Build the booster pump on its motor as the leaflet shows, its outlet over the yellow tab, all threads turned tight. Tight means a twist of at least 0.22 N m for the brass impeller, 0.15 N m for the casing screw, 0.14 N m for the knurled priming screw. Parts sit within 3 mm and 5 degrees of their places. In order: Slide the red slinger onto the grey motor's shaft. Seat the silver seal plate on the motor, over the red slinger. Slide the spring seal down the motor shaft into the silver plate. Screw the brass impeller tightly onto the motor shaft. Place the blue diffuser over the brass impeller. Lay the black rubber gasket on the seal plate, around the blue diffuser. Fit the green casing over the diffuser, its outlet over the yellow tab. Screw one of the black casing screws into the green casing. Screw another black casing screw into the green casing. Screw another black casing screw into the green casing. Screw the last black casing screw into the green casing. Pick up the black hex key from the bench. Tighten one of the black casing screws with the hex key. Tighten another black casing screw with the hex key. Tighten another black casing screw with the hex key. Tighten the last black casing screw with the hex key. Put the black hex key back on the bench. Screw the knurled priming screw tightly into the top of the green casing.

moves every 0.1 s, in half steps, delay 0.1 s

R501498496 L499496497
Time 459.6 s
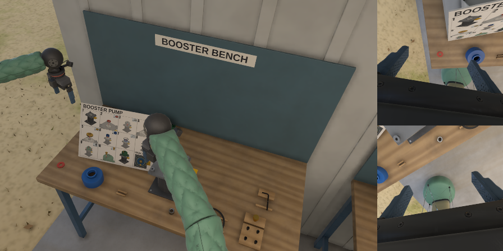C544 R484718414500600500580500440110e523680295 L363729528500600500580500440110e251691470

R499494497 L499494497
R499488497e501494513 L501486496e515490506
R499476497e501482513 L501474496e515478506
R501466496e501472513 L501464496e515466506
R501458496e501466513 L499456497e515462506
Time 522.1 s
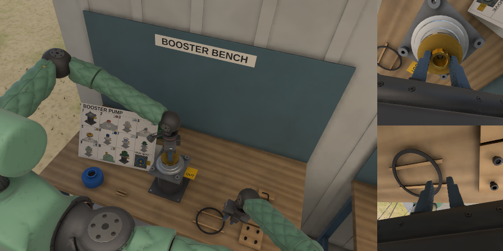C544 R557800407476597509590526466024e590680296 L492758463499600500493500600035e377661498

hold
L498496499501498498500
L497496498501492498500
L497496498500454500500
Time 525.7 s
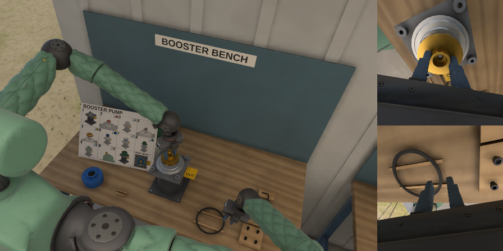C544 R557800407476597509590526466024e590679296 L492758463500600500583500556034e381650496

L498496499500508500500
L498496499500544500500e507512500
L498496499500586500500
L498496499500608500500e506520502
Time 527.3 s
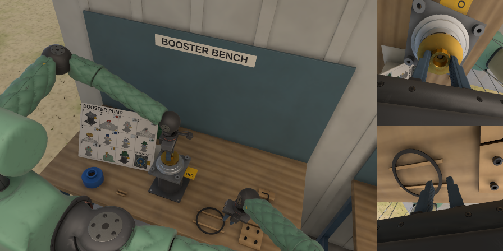C544 R557800407476597509590526466024e590679296 L492759463500600500466500406035e379657498

L498496499500612500500e507518500
L498496499500612500500e504516501
L498496499500610500500
L498496499500610500500e504516501
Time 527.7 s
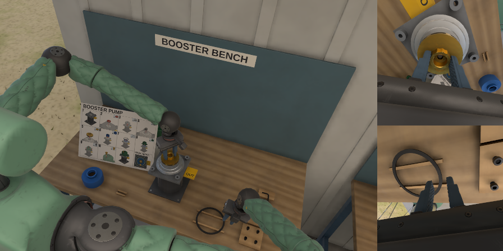C544 R557800407476597509590526466024e590679296 L492759463500600500408500460035e378659498

L498496499498612499500e511512498
L498496499498612499500
L498496499500610500500e507518500
L498496499500612500500e511514498
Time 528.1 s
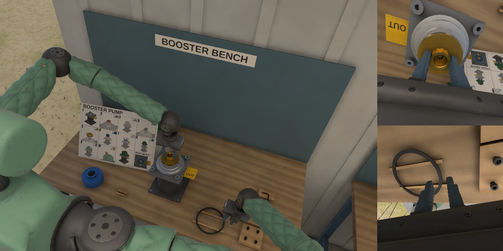C544 R557800407476597509590526466024e590679296 L492759463500600500408500538035e378661498

L498496499500612500500
L498496499500612500500e511512498
L498496499498604499500
L498496499498564499500
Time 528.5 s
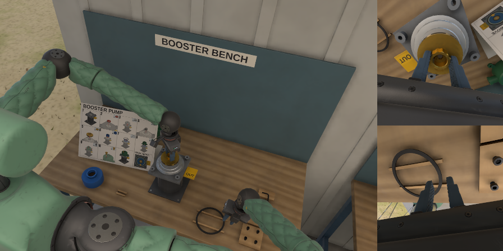C544 R557800407476597509590526466024e590680296 L492759463500600500465500593035e377662498

L498496499498524499500
hold
hold
L498496499498500499512
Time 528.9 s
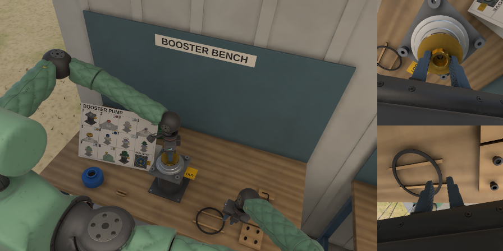C544 R557800407476597509590526466024e590679296 L492759463500600500493500600035e377662498

hold
hold
hold
L497498498500492500500
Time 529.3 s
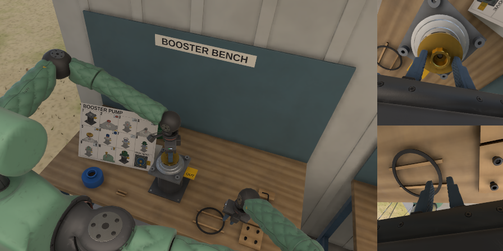C544 R557800407476597509590526466024e590679296 L492759463500600499493501600047e377663498

L497498498500454500500e515500496
L498498499500414500500
L498496499500394500500
L497496498500390500500e508502498
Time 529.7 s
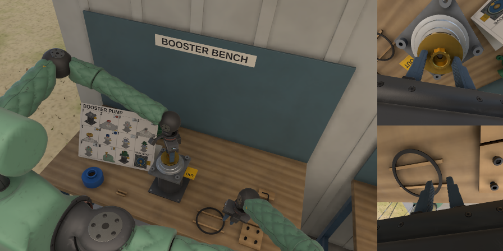C544 R557800407476597509590526466024e590679296 L492759463500600499462501593047e377662498

L496496499502388501500
L498496499502390501500e515498496
L497498498500390500500
L498496499500388500500e512500496
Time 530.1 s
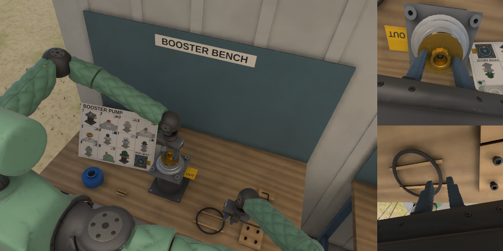C544 R557800407476597509590526466024e590679296 L492759463500600500407500537047e378661498

L497496501500388500500
L498498499500390500500e511504498
L497498498500388500500
L497496498500390500500e515500496
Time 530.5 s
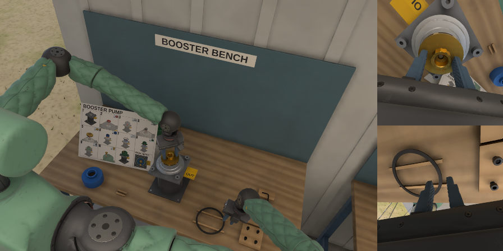C544 R557800407476597509590526466024e590679296 L492759463500600499409500458047e378660498

L496498499500390500500
L498496499500388500500e512498496
L498496499500390500500
L498496499500388500500e515498496
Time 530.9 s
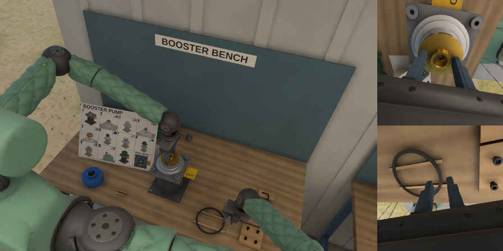C544 R557800407476597509590526466024e590679296 L492759463500600500466500406047e378658498

L497498498500388500500
L497498498500390500500e515500496
L497498498500388500500
L497496501500390500500e512496496
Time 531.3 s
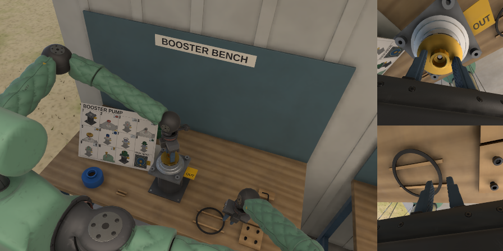C544 R557800407476597509590526466024e590679296 L492759463500600500545500411047e379656497

L497496498500388500500
L498496499500388500500e512496496
L497498498500390500500
L497496501500388500500e516494494
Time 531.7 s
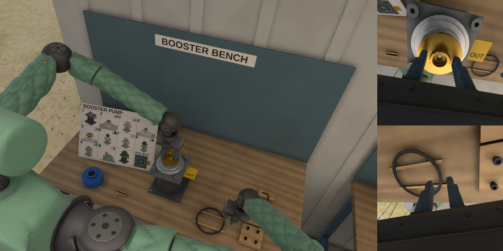C544 R557800407476597509590526466024e590679296 L492759463500600500595500470047e380654497

L497498498500388500500
L498496499500396500500e516496494
L497496498500434500500
L497496501500472500500
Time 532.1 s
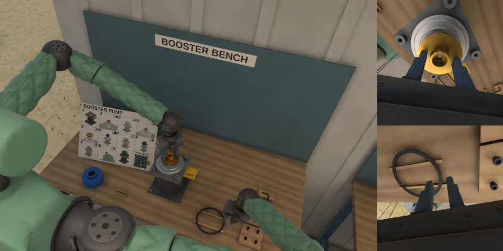C544 R557800407476597509590526466024e590679296 L492759463500600500589500546047e381651496

hold
L497498498500500500460
L497496498501502498460
L497496498501502498460
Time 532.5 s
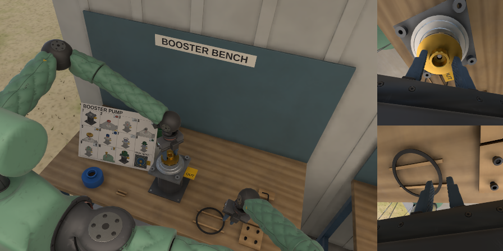C544 R557800407476597509590526466024e590679296 L492759463499600500582501557047e381650496

L498496499500500500463
L498498499500508500500
L498498499500544500500e506518502
L498498499500586500500e506520502
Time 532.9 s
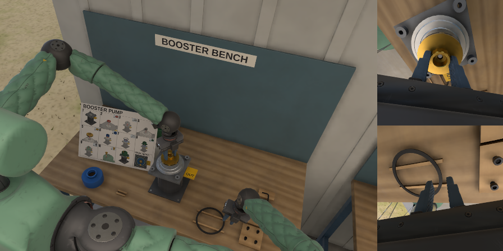C544 R557800407476597509590526466024e590679296 L492759463500600500584500555035e381651496

L498498499500606500500
L498498499500610500500e506524502
L498498499498610499500
L498498499498612499500e503520502
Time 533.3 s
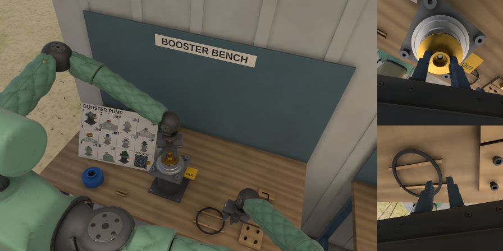C544 R557800407476597509590526466024e590679296 L492759463500600500599500490035e380653496

L498498499500612500500
L498498499500612500500e510520500
L500498500500612500500
L500498500500610500500e507516500
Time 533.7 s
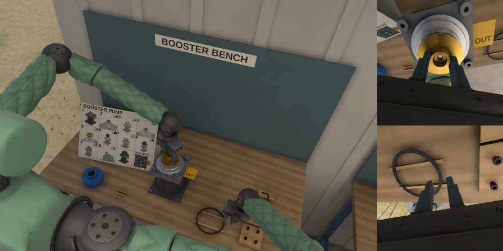C544 R557800407476597509590526466024e590679296 L492759463500600500561500420035e379655497

L498498499499610497500
L498498499499612497500e507518500
L498498499498610499500
L498498499500612500500e507518500
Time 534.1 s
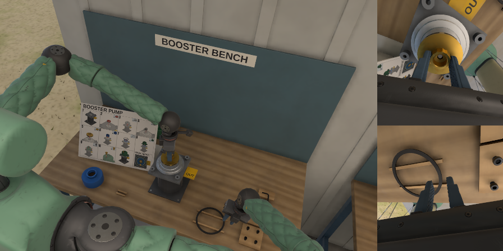C544 R557800407476597509590526466024e590679296 L492759463500600500486500401035e379657497

L498498499500612500500
L498498499500614500500e504516501
L498498499498614499500
L498498499498612499500e511514498
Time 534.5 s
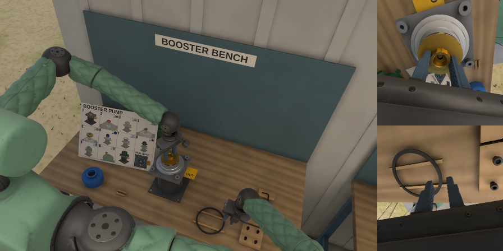C544 R557800407476597509590526466024e590679296 L492759463500600500419500442035e378659498

L498498499500610500500
L498498499500612500500e511510498
L498498499500612500500
L498498499500612500500e504514501
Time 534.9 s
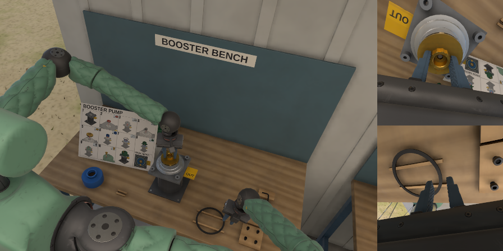C544 R557800407476597509590526466024e590680296 L492759463500600500402500519035e378660498

L498498499500612500500
L498498499500610500500e511512498
L498498499498612499500
L498498499498606499500e511512498
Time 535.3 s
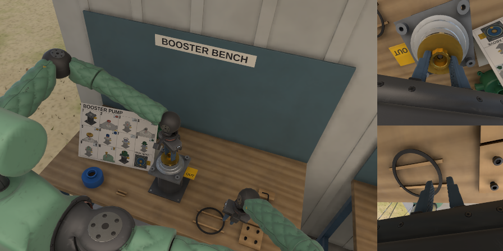C544 R557800407476597509590526466024e590679296 L492759463500600500445500584035e378662498

L498498499498568499500
hold
hold
hold
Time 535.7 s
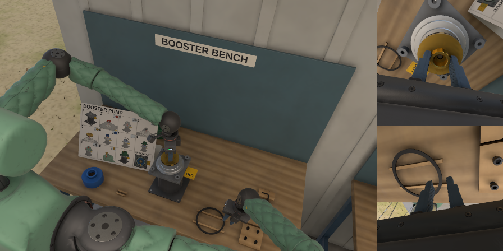C544 R557800407476597509590526466024e590679296 L492759463500600500493500600035e378662498

L498496499498500499512
hold
hold
hold
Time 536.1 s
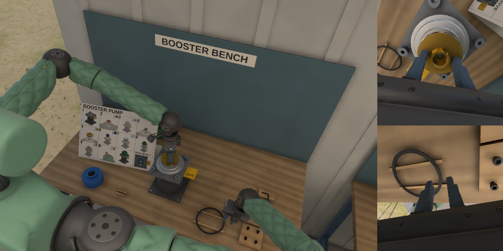C544 R557800407476597509590526466024e590679296 L492759463500600500493500600047e378662498

L497498498500476500500
L497498498500432500500
L498498499500400500500e508504498
L497496501500390500500
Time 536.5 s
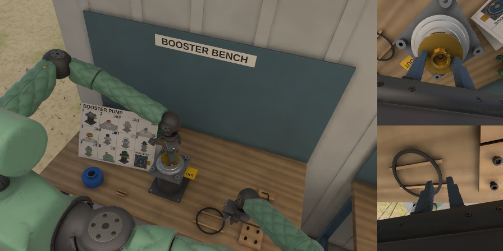C544 R557800407476597509590526466024e590679296 L492759463500600499463501593047e377662498

L498496499502388501500e515500496
L497498498500390500500
L497496498500390500500e515502496
L496496499500390500500
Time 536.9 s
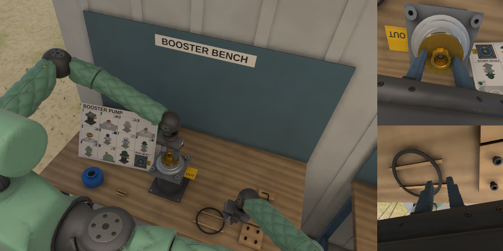C544 R557800407476597509590526466024e590680296 L492759463500600499407500538047e378661498

L498496499502388501500e518500495
L497498498500386500500
L498496499500390500500e515500496
L496498499500388500500
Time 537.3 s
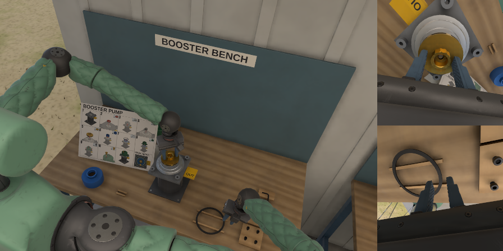C544 R557800407476597509590526466024e590679296 L492759463500600500409500459047e378660498

L498496499500388500500e515498496
L497498498500390500500
L498496499500390500500e515500496
L497498498500390500500
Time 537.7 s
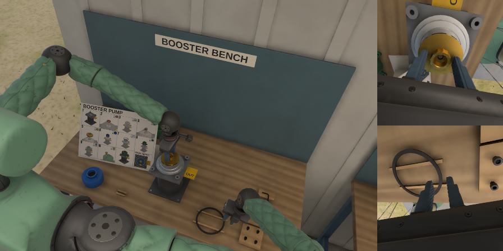C544 R557800407476597509590526466024e590679296 L492759463500600500466500406047e378658498

L498496499500388500500e515500496
L497498498500388500500
L498496499500390500500e515500496
L496498499500390500500
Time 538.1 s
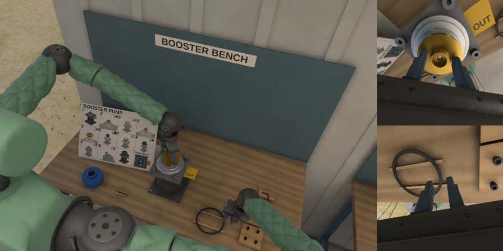C544 R557800407476597509590526466024e590679296 L492759463500600500544500410047e379656497

L497496501500388500500e515500496
L497498498500388500500
L498496499500388500500e519496494
L497498498500388500500
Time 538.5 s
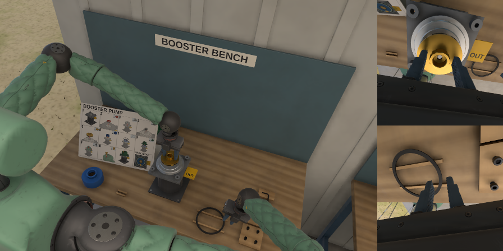C544 R557800407476597509590526466024e590679296 L492759463500600500596500471047e380655497

L498496499500390500500e512498496
L497496498500390500500e512496496
L496496499500414500500
L496498499500456500500
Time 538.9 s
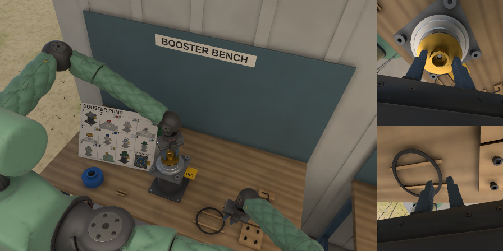C544 R557800407476597509590526466024e590679296 L492759463500600500588500547047e381652496

L498498499500488500500
hold
L498496499501500498460
L497496498501500498460
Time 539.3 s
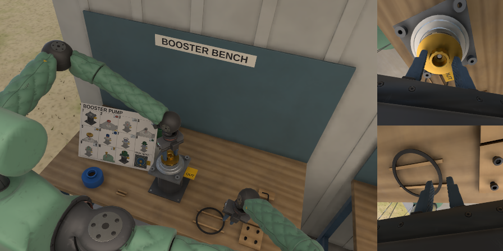C544 R557800407476597509590526466024e590679296 L492759463500600500582501557047e381652496

L497496498500500500460
L497498498500500500463
hold
hold
L498496499500524500500e511510498
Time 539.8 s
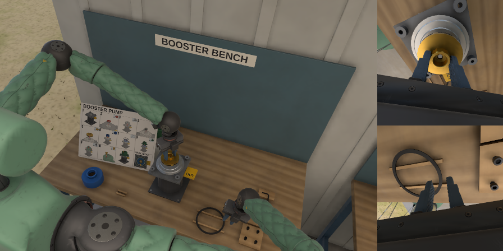C544 R557800407476597509590526466024e590679296 L492759463500600500582500557035e381651496

L498498499500566500500
L498498499500596500500e506520502
L498498499500608500500
L498498499500610500500e503520502
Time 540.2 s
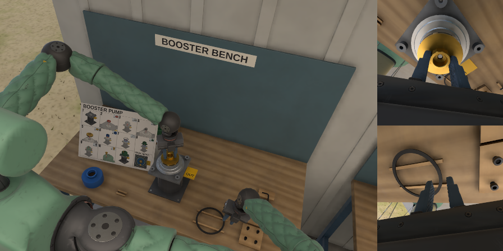C544 R557800407476597509590526466024e590679296 L492759463500600500599500511035e381653496

L498496499500610500500
L500496500500608500500e507518500
L500496500500608500500
L500496500500606500500e510520500
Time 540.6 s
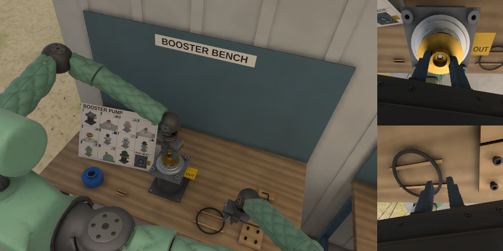C544 R557800407476597509590526466024e590680296 L492759463500600500578500437035e380655497

L500496500498610499500
L500496500498608499500e507516500
L500496500499610497500
L500496500499608497500e507516500
